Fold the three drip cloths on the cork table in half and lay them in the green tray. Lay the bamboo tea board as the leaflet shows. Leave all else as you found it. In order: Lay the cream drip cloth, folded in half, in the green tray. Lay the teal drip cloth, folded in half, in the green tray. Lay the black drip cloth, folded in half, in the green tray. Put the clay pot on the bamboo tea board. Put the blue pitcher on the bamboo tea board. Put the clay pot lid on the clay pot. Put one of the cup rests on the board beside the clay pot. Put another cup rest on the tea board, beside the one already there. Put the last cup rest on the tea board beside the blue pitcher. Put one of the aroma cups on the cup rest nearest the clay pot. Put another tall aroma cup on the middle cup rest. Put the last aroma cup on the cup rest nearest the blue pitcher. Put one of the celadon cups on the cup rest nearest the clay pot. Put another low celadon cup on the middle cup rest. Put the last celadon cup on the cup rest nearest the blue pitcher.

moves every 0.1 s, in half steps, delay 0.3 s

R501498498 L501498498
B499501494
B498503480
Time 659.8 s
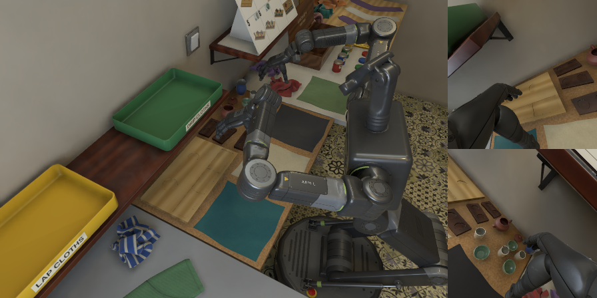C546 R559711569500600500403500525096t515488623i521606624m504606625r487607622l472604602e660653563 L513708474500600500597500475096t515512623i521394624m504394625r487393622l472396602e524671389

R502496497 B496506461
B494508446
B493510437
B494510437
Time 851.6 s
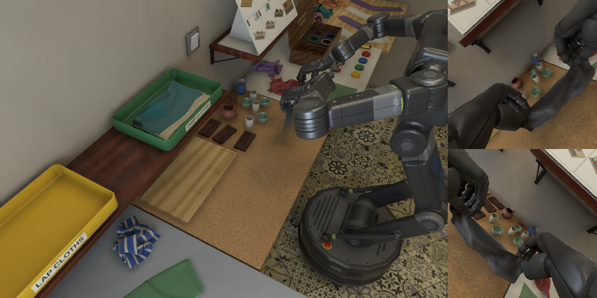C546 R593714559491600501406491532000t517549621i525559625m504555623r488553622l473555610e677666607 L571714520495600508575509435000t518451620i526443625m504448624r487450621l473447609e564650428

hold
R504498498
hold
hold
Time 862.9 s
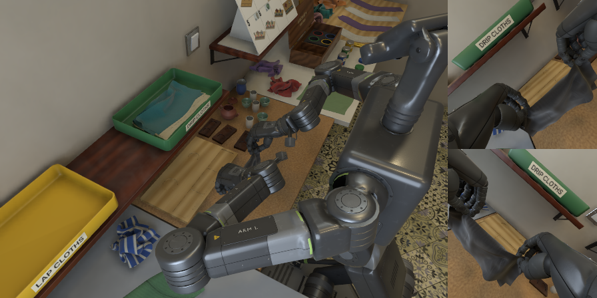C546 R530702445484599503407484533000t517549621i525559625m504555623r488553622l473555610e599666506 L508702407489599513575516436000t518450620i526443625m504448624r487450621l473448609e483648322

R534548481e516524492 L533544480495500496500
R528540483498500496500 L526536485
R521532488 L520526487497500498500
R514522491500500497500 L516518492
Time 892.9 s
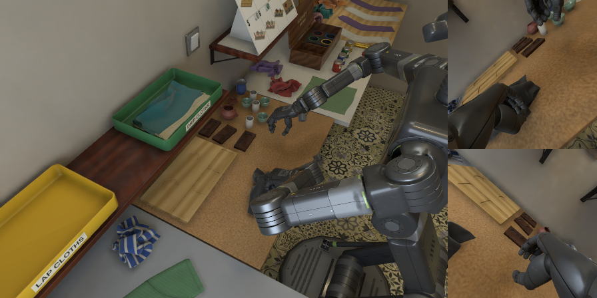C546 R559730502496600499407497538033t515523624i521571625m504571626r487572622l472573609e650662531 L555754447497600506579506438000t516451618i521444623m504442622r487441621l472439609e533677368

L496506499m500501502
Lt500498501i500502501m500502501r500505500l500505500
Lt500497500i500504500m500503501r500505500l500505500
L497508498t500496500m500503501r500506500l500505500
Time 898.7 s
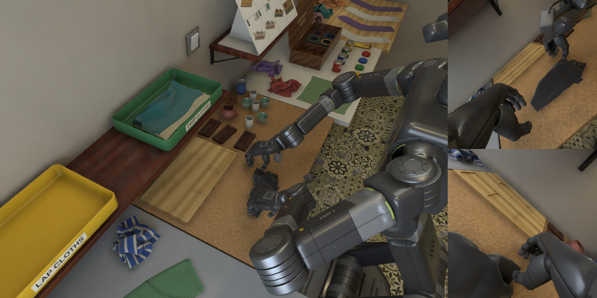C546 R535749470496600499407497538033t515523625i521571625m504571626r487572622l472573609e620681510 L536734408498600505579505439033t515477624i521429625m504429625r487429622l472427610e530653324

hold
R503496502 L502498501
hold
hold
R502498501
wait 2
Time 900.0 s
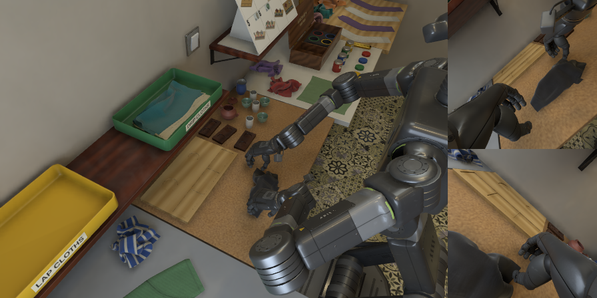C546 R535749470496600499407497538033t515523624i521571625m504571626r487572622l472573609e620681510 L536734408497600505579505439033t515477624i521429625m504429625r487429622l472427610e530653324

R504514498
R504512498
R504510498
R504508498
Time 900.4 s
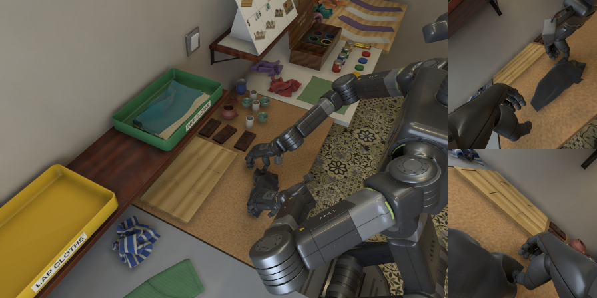C546 R535752469496600499407497538033t515523624i521571625m504571626r487572622l472573609e620682509 L536734408497600505579505439033t515477624i521429625m504429625r487429622l472427610e530653324

R504508498
R504510498
hold
R504510501t502499500
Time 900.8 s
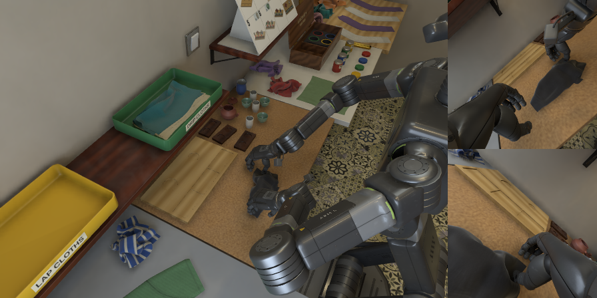C546 R535753469496600499407497538032t514523624i521571625m504571626r487572622l472573609e620683508 L536734408497600505579505439033t515477624i521429625m504429625r487429622l472427610e530653324

Rt503498501
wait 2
Rt502500500i500498500m500499500r500495500l500496500
Rt502506499i500496499m500497499r500493500l500493500
Rt501500500i500499500m500499500r500496500l500497500
Rt502510498i500495499m500497499r500497500l501497500
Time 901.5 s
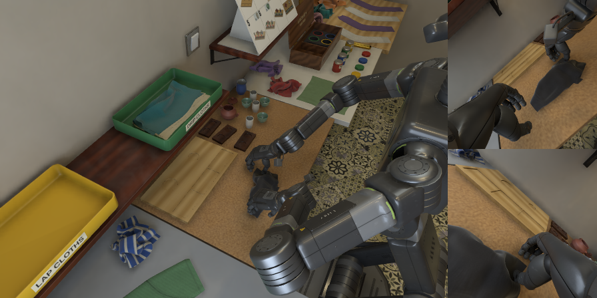C546 R536753469496600498407497537032t514524624i521571625m504571626r487572622l472573609e620683508 L536734408497600505579505439033t515477624i521429625m504429625r487429622l472427610e530653324

Rt503521494i500490497m500495498
Rt505531489i500485495m501492497r500498500l500498500
Rt501498501i500501501m500500501r500499500l499500500
Rt500493503i500502502m500499501r500496500l500496500
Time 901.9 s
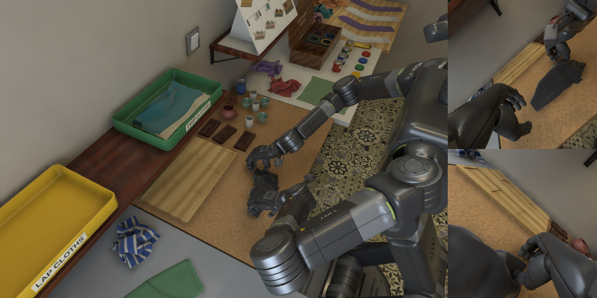C546 R536753468496600498407497537025t514526623i521566625m504568625r487566622l472568609e620683508 L536734408497600505579505439033t515477624i521429625m504429625r487429622l472427610e530653324

Rt499493503i500501501r500496500
Rt499497502i500500501r500496500l501496500
Rt499498501m500499500r500497500l500497500
Rm500499501
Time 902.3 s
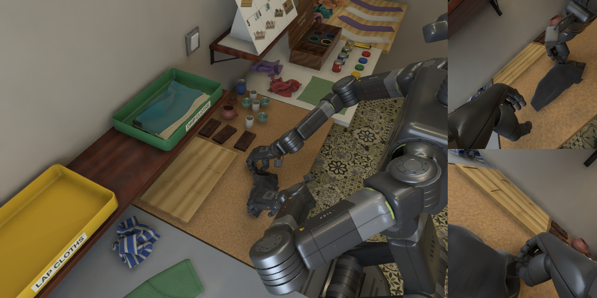C546 R536754469496600499407496538009t516538621i521560624m504563624r487563622l472565609e620684508 L536734408497600505579505439033t515477624i521429625m504429625r487429622l472427610e529653324

Rt500503500i500497499m500497500r500498500l500498500
Rt501508498i500494498m500496499
Rt502516494i500490497m500494499
Rt502519491i499489496m500493498r500498500l500498500
Rt502521489i499487495m501492497
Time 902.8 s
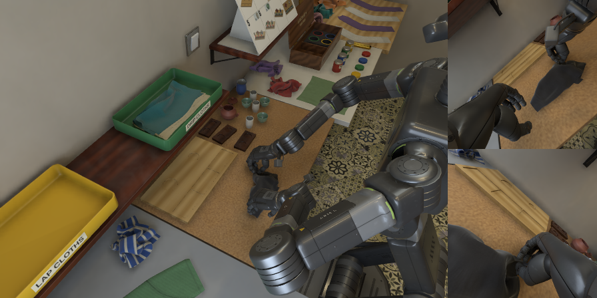C546 R535754469495600499407496538006t516539622i521558624m504562624r487559622l472560609e620684508 L536734408497600505579505439033t515477624i521429625m504429625r487429622l472427610e529653324

Rt503522489i499486494m501492497r500498500l500498500
Rt503522489i500485494r500498500l500498500
Rm500493498
Rt503522489i499483494m500492498r500498500l500498500
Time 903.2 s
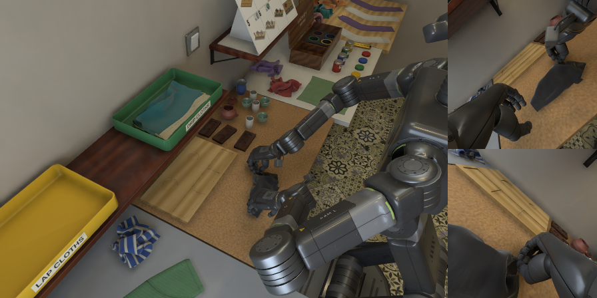C546 R536754468495600499407496538000t516544620i520557624m504558623r487557622l472558609e620684508 L536734408497600505579505439033t515477624i521429625m504429625r487429622l472427610e529653324

Rr500498500l500498500
Rt502519490i498484493m500492497r500497500l500498500
Ri498483493r500497500l500497500
Rt503520489m501492497
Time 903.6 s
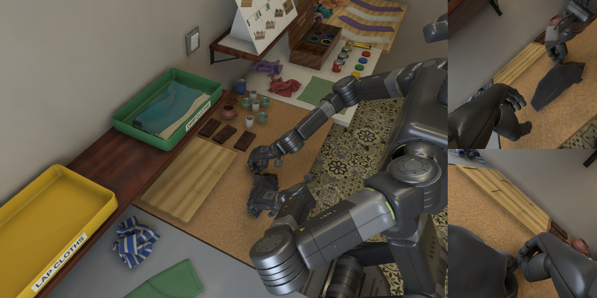C546 R535754468495600499407496538000t517549619i522555624m504556624r487554622l472556609e620684508 L536734408497600505579505439033t515477624i521429625m504429625r487429622l472427610e529653324

Ri497483493r500498500
Rt504520489l500499500
Ri501482492m500493497
Rl500499500
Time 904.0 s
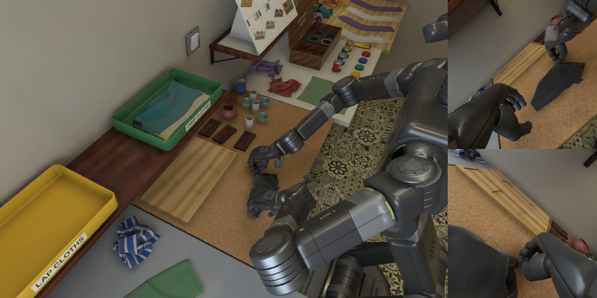C546 R535754468495600498407496537000t514549619i520554625m504554624r487551622l472553609e620684508 L536734408497600505579505439033t515477624i521429625m504429625r487429622l472427610e530653324

Rt507521489
R505500506r500499500
R504494505i503481492e496492505
R501484506e494488508
R499474504t506521488m501492497l500499500
R499470504i502479491r500499500
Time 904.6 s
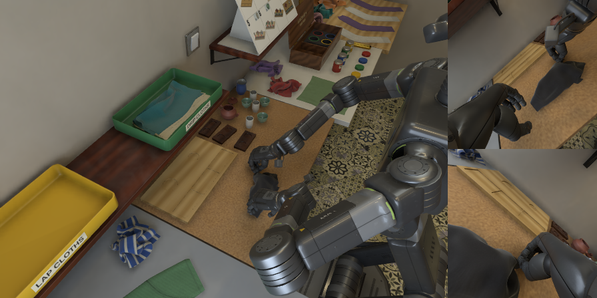C546 R536754468495600498407496537000t513550619i517555625m504553624r487550622l472552609e620684508 L536734408497600505579505439033t515477624i521429625m504429625r487429622l472427610e530653324

R496470505
R495470506t506522488l501499500
R494472508m500492496r500502500l501502500
R496472509
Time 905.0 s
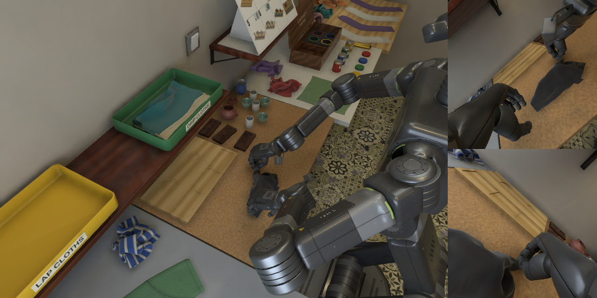C546 R535750469496600499407497538000t513550620i518555625m504553624r487549622l472551609e620681509 L536734408498600505579505438033t515477624i521429625m504429625r487429622l472427610e529653324

R496474509i498480491m501491496l500502500
R494472511t505519490i498482492m501492497
R494474511t503511494i499487495m501495498
R494474511t501504498i498493498m500497499
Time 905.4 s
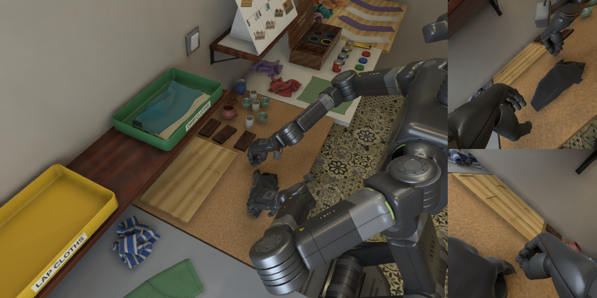C546 R534745470496600499407497538000t514551620i521553625m503552624r487550622l473552609e619679511 L536734408497600505579505439033t515477624i521429625m504429625r487429622l472427610e529653324

R494476511t500494502i497501501m500499500
Rt500492502i499502501m499500500e494486505
Rt500492502
Ri500501500
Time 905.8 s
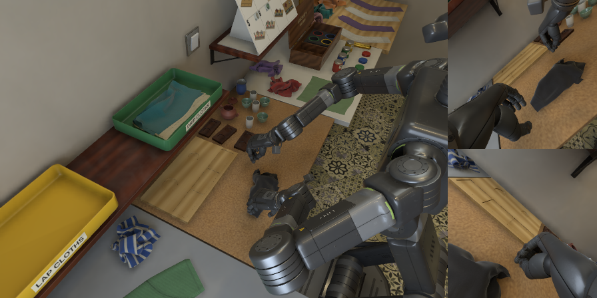C546 R533740472496600499407497538000t514551620i523549625m504552625r487551622l473553609e619677512 L536734408497600505579505439033t515477624i521429625m504429625r487429622l472427610e530653324

hold
R504496498i501502500r500501500 L502498501
R510494493500498500500t500493502i500503501m500502500r500503500l500502500 L499498504500502500500
R517492488499496502500t500490501i501507501m500506500r500507500l500506500 L497500508502504501500r500499500
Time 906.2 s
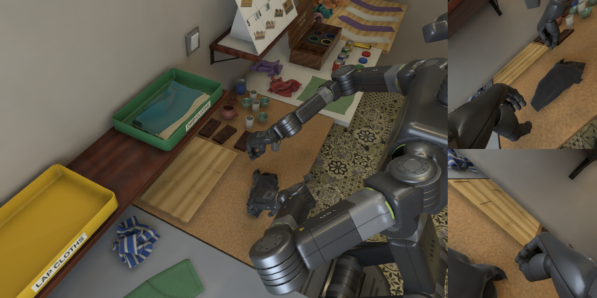C546 R532738473496600499407497538000t513547620i523551625m503552625r487551622l473553609e618675513 L536734408498600505579505439033t515477624i521429625m504429625r487429622l472427610e529653324

R524492481500494503500t500491502i500507501m501507501r500508500 L496500512502504501500
R527492478500492503500t501492501i499508500m501507500r500508500l500506500 L495502514502504501500
R529492474500492503500t501495501m501505500l500507500 L495502516502506501500
R528496476500492503500t501495501i499505500m500505500r500505500l500507500 L495504516502506501500l500499500
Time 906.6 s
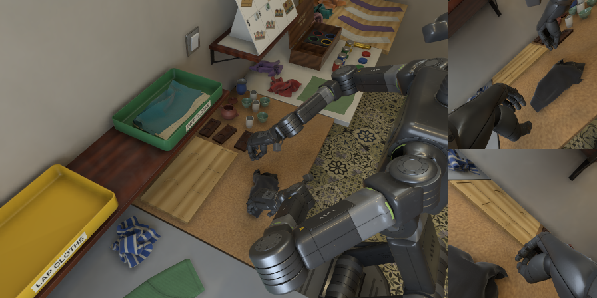C546 R533738472496600499407497536000t513539622i523555626m503554625r487554622l473555609e619675514 L535734409498600506578505438033t515477624i521429625m504429625r487429622l472427610e529653324

R529500474499492502500i499503499r500504500l500506500 L494504518502506501500
R528502473499490502500t501495500i499504499m500505500r500505500l500505500 L496506519503506500500
R529504472499490502500t501497500m500503500l500504500e510504503 L494508521503506500500
R529508472499490504500t501497500i500504500m500504500r500504500l500504500e510504503 L494510521502506501500
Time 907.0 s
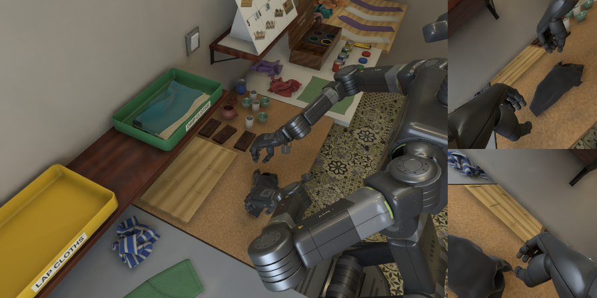C546 R538736467494600499405494532016t514531624i522563626m504562625r487562622l472564609e622676515 L534735412497600507576507435033t515477624i521429625m504429625r487428622l472427610e529654326

R530512473499490504500t500497500i500503500m500503500r500503500l500503500 L496510522502506501500
R529514474499490502500t500495500i500505500m500505500r500505500l500505500 L497512520502506501500
R524514475499490502500 L498512519503506500500
R518516479499492502500 L500516520503506500500
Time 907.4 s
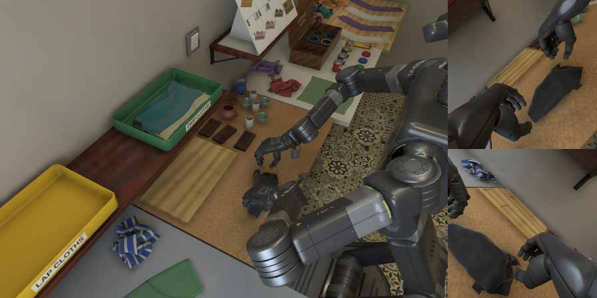C546 R543738462492600498404493525025t515527624i521567625m504567626r487567622l472569609e624677515 L533737416497600508573507432033t515477624i521429625m504429625r487428622l472426610e528655329

R517520480 L502522521
R514524485499498502500 L501528518
R511528488 L502532514e499518524
R506530495 L501534508
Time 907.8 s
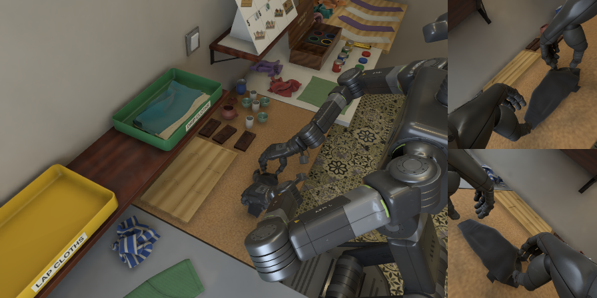C546 R548741457491600496402492519034t515522624i521572625m504572626r487572622l472574609e626680514 L532740420498600510570508429033t515477624i521429625m504429625r487428622l472426610e527657332

R505532496 L502534504
R503532500 L502532501
R503530500 L503528500
R502524501 L503522500
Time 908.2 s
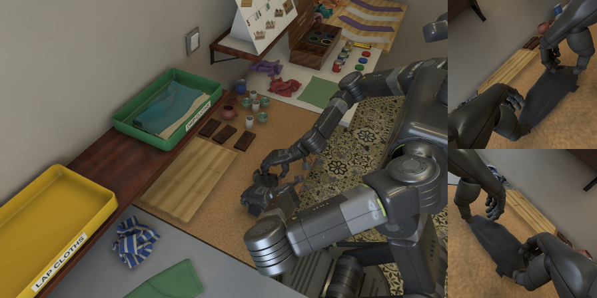C546 R550746454490599496402491518035t515522624i521572625m504572626r487572622l472574609e628683512 L532747423498599510570509429033t515477624i521429625m504429625r487428622l472426610e527660336

R502518501 L501518498m500499500
R500510500 L502512501t501501500
Li500499500
hold
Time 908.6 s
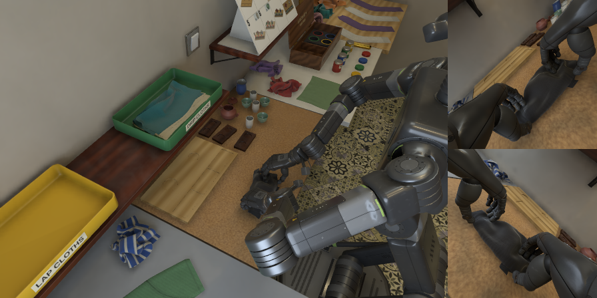C546 R550752454490599496402491518035t515522624i521572625m504572626r487572622l472574609e629686511 L532753423498599510570509429033t514477624i521429625m504429625r487428622l472426610e528664337

R502506501
Rt501499501
L501508498t503501501i500500501m501500501
L501502498
L501496498t503502501
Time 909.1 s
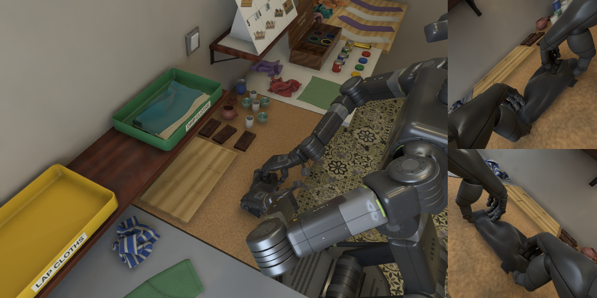C546 R550753454490599496402491518035t514522624i521572625m504572626r487572622l472574609e629686510 L532753423498599510570509429034t514477624i521429625m504429625r487428622l472426610e529665338

L500488500t503502501
Rt502499501 L500480500e494486498
Re496500499 L499480502t500501500i500500499
L500484500t499499499m499500499
L502490494499494502500t498499499
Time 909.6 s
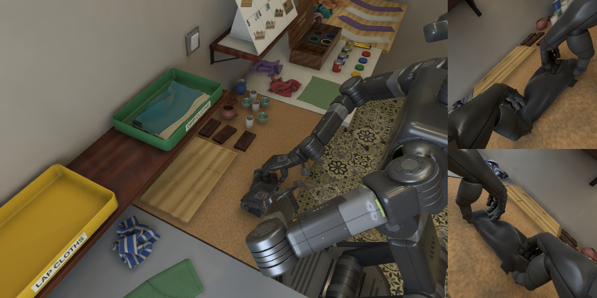C546 R550753454491599496402492518035t514522624i521572625m504572626r487572622l472574609e629686510 L532752423498599510570508429035t516478625i521429626m505429626r487428622l472426610e528664337

L505492486497488500500
R503508500502500501500 L510496480497484500500t499500500
Rt502499500 L510498477497484500500
L508502483497486500500
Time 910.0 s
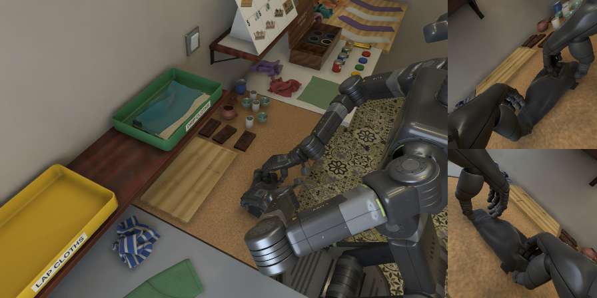C546 R550753454491599496402492518035t515522625i521572625m504572626r487572622l472574609e628685511 L532749423497599510570509430034t516478624i521429625m504429625r487428622l472426610e528662337

Rt502498500 L503504492498490499500
L503510500498496499500
L502514501
L499518502
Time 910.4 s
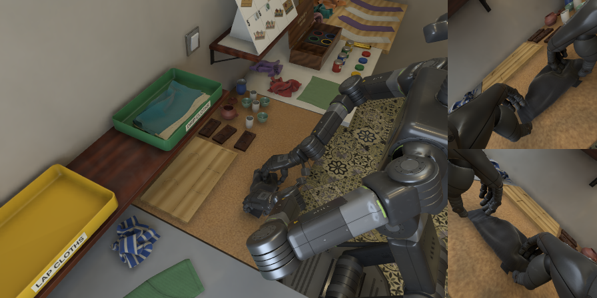C546 R550753454491599496402491518034t515522625i521572625m504572626r487572622l472574609e628685511 L534749419496600508577508437034t515478624i521429625m504429625r487428622l472426610e529664335

L499518502
L500516500
L500512500
L501510498i500499501
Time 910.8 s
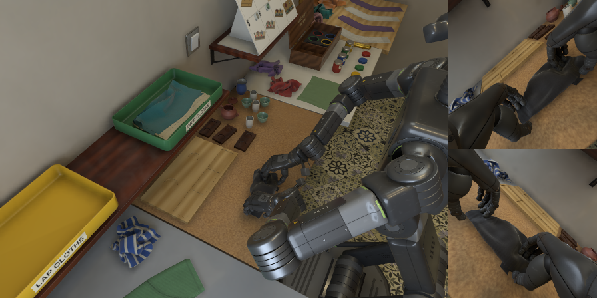C546 R550753454490599496402491518035t515522624i521572625m504572626r487572622l472574609e628685511 L534752418497600507579507439034t515478624i521429625m504429625r487428622l472426610e529666336

Lm501499501
hold
Rt502497500
Lm500498502
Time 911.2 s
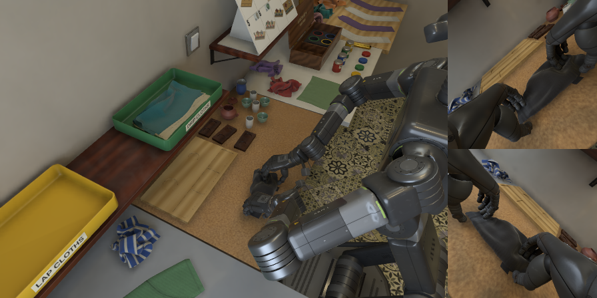C546 R550753454490599496402491518034t515522624i521572625m504572626r487572622l472574609e628685511 L534753419496600508578508439034t515478624i521430625m504429624r487428622l472426610e530667336

Rt501502500i500498500m500498500r500496500l500496500 Lt500498500i501500500m500499501r500504500l501504500
R503506500t501513498i500493499m500496499r500494500l500494500 Lt501491498i500504499m500501500r500506500l501506500
R506506499t502524494i499487497m500493498 Lt501482496i500509498m500504499r500506500
R504506501t504535487i499482494m501490496r500496500l500496500 Lt503471491i499515496m500507498l500503500
R504504501t504529488i499485495m501491497r500496500l500496500 Lt502476491i499515496m500507498r500502500l500502500
Rt502516494i500489497m500493499r500496500l500496500 Lt502479490i499515495m500508498r500503500l500503500
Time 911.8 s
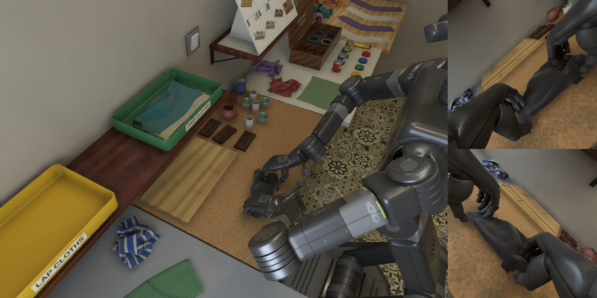C546 R551753454491599496402491518028t514525624i521568625m504569625r487568622l472570609e628685511 L534753419496600508579508439028t516474623i521431625m504430625r487432622l473431610e530667336

R507500500t502513494i500488496m500494499r500496500l500496500 Lt502486494i500512497m500507499r500504500l500504500
R506500499t502513494i500487496m500494499r500496500l500496500 Lr500504500l500504500
R507502498t502515493i499485495m500493498r500496500l500496500 Lt502485493i500514496m500506499r500504500l500504500
R506502499t502513494i499485496 Lt502484493i499515495m500505499r500504500l500504500
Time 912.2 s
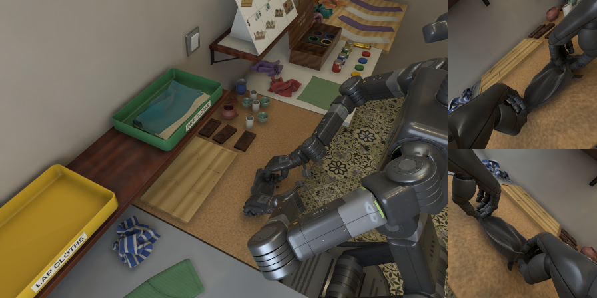C546 R551754454490599496402491518000t517547618i521561623m504561623r487563622l472565609e629686511 L534754419496600508579508439000t517454618i520440623m504438622r487436622l473434610e530667336

R507502500t502517492i499483495m500493498r500497500l500497500 Lt502483492i499516495m500506499r500504500l500504500
R507502500i500482494m500492498 Lt502482491i500517494
R507504500t502519490i500482493r500497500l501498500 Li500518493m501506498r500503500l500503500
R507504500t502520490i499481493m501491497l501498500 Lt502480490i499519493m501506498
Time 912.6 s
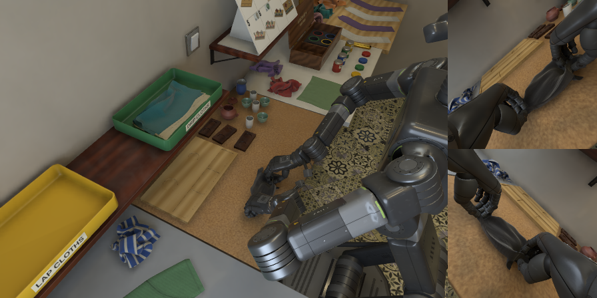C546 R552754454490599496402491518000t517547619i520561624m504559623r487559622l472561609e630686511 L534753419496600508578508439000t517454619i520440624m504442623r487441622l473439610e530667336

R508504499r500498500l500498500
Rt502520489i499480492l500498500 Lm500506498r500501500l500501500
Rt503521489i500479492m500491496r500498500l500498500 Lt503479489i501520492m500506498r500502500l500502500
R504504501 Li501521492
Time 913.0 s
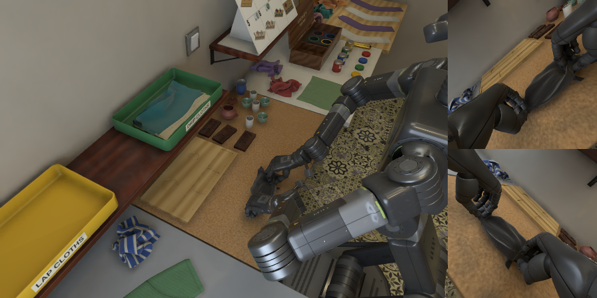C546 R553754454490599496402490518000t517547620i520561625m504558624r487556622l473558609e630686511 L534753419496600508578508438000t517454619i520440625m504444623r487444622l472442610e530667336

hold
Rm501490496l500499500 Lt501478489m501506498
Rt503521488i500478491 Lr500501500l500501500
Rr500499500 Lt501477488i497521492m500506498
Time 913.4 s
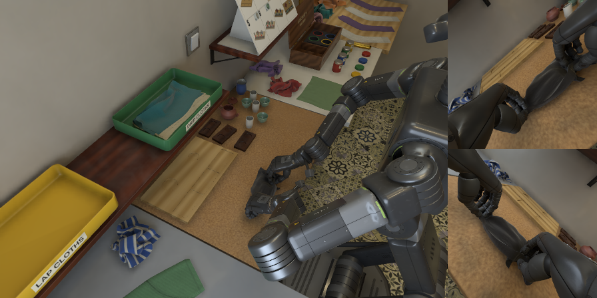C546 R553753454489599496402490518000t517547620i520561625m504558625r487554622l472556609e631686511 L533753419496600508579508439000t518454620i523441625m504445623r487446622l472444610e530667336

Rt503522488 Li497522491r500502500l500502500
hold
Lt503476487i501523491m501506497
hold
hold
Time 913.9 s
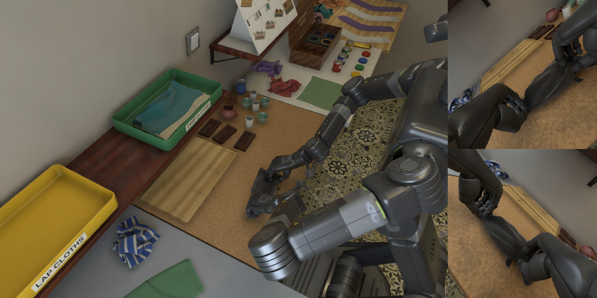C546 R554753454489599496402490518000t516547620i519562625m504558625r487553622l472555609e631686511 L534753419496600508578508438000t516453620i518440626m503447623r487448622l472446610e530667336

Lr500501500l500501500
hold
L496508495
R502498501 L496504495e496494505
R502492501 L496496495
R502482501 L496486495i503524490
R500472503m500490496 L498478496m501507497
